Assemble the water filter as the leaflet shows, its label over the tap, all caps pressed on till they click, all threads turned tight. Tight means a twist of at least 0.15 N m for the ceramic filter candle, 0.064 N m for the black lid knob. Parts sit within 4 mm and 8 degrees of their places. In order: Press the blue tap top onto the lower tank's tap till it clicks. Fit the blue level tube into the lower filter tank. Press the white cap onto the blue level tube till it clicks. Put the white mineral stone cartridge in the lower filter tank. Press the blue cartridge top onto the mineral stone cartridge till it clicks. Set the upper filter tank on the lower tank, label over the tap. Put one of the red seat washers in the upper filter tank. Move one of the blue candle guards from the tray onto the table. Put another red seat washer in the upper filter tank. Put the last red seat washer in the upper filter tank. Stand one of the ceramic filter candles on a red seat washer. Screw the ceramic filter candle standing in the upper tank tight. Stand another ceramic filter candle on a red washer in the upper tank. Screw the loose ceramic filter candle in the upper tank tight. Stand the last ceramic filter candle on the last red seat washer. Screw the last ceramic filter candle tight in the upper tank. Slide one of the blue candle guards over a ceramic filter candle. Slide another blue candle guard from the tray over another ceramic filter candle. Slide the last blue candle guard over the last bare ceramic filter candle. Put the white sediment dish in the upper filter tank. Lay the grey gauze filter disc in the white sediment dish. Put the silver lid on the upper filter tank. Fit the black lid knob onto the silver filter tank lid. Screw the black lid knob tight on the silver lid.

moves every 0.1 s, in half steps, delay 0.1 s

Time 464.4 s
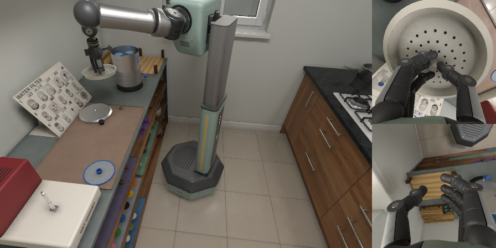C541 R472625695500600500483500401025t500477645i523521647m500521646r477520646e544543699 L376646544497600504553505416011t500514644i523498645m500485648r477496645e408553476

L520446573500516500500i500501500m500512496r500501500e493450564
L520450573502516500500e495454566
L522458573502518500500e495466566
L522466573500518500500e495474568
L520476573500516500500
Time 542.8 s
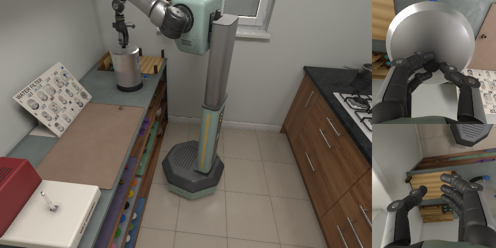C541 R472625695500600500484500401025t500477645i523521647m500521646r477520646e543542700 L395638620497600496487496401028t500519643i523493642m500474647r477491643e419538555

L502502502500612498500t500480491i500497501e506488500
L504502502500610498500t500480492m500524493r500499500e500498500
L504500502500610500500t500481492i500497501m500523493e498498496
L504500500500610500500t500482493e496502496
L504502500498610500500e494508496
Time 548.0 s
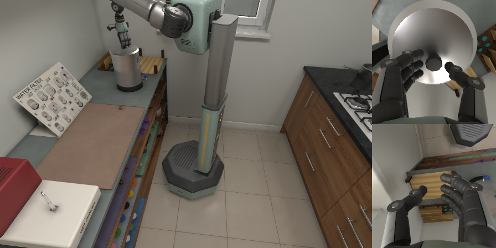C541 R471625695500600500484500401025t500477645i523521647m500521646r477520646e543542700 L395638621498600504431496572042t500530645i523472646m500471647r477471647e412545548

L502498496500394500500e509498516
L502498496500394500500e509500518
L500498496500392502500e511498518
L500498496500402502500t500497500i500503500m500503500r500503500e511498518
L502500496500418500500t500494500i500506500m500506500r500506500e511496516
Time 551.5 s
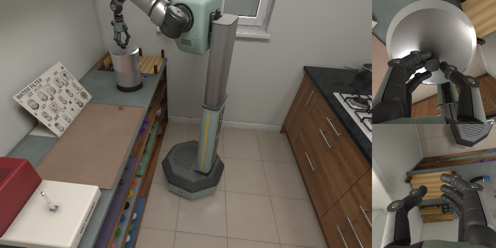C541 R472625695500600500484500401025t500477645i523521647m500521646r477520646e543542700 L396638621504600501574497567028t500520645i523486645m500474647r477489644e419535552

L500502496500578498500m500514496
L500502498502576500500t500490496m500517495r500499500
L500502498502564500500m500518495
L500502496500536500500
Lt500488496i500502499r500501500
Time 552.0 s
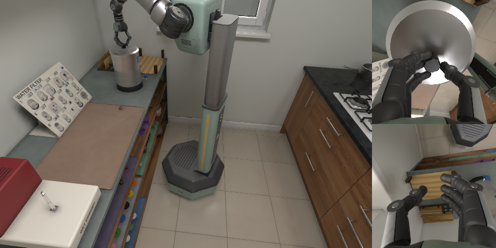C541 R472625695500600500484500401025t500477645i523521647m500521646r477520646e543542700 L396638621504600498600496508029t500520644i523486645m500474647r477488644e423531556

Lt500487496
L502502496t500486495i500503499m500519494r500502499
Lm500520494
Lt500492497i500501499m500512497
Lt500499500i500499500m500502500r500499501
L502500498t500501500m500499500
Lt500501500i500498501r500498501
Lt500501500i500498500r500498500
Lt500501500i500498500m500499500r500498500
Lt500504500i500495500m500496500r500495500
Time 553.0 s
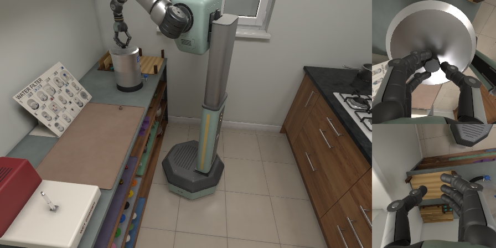C541 R472625695500600500484500401025t500477645i523521647m500521646r477520646e543542700 L396638621504600498600496506032t500522645i523486645m500472647r477488645e424531556

Lt500509500i500489501m500492499r500487501
Li500488501m500494499r500486501
Lt500506500i500490501m500498499r500488501
Li500494501m500502500r500493501
Lm500503500
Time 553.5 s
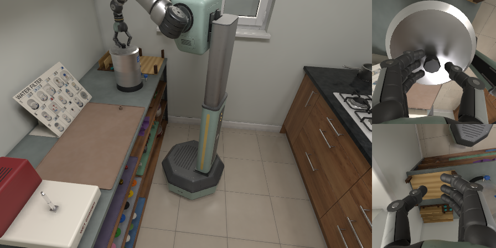C541 R472625695500600500484500401025t500477645i523521647m500521646r477520646e543542700 L396638621504600498600496506046t500530645i523474646m500466646r477474646e424531556

L502492496m500503500
L502480496m500503500
L502460496
L504436496
L518428489t500503500i500496500m500498500r500496500
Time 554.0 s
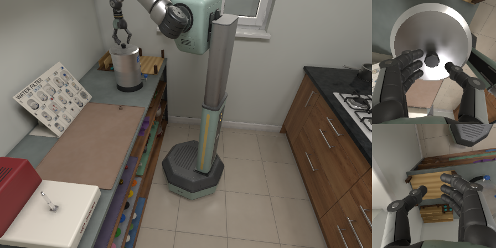C541 R472625695500600500484500401025t500477645i523521647m500521646r477520646e543542700 L396632621504600498600496506043t500531645i523472646m500470647r477471646e425528555

L543442476t500507500i500492500m500494500r500493500
L565462466t500510500i500489500m500490500r500490500
L579476459t500512500i500488500m500489500r500488500
L584482457
L583486459m500495500
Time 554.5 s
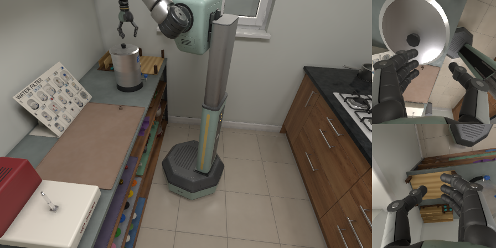C541 R472625695500600500484500401025t500477645i523521647m500521646r477520646e543542700 L411620614503600499600497507062t500540645i523460646m500461647r477460646e428516546

L571488465
L551490474
L529494485
L514498491
hold
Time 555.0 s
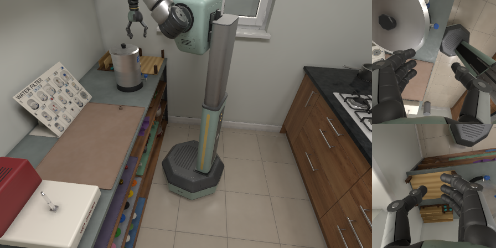C541 R472625695500600500484500401025t500477645i523521647m500521646r477520646e543542700 L425618607504600498600497507069t500544645i523457646m500458647r477457646e429511538

hold
hold
hold
hold
hold
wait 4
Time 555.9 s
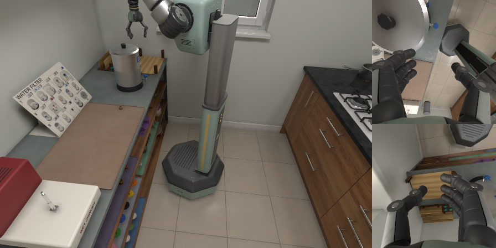C541 R472625695500600500484500401025t500477645i523521647m500521646r477520646e543542700 L425618607504600498600496507069t500544645i523457646m500457647r477457646e429511537

L502498494
hold
hold
hold
hold
hold
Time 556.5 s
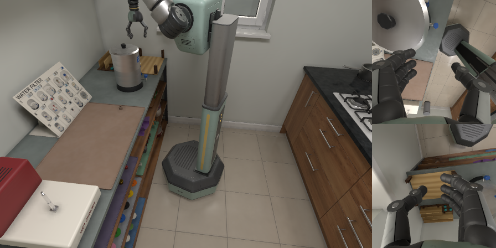C541 R472625695500600500484500401025t500477645i523521647m500521646r477520646e543542700 L425618607504600498600496507069t500544645i523457646m500457647r477457646e429511537

hold
hold
hold
hold
hold
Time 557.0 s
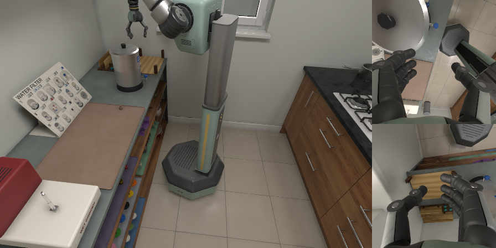C541 R472625695500600500484500401025t500477645i523521647m500521646r477520646e543542700 L425618607504600498600496507069t500544645i523457646m500457647r477457646e429511537

done
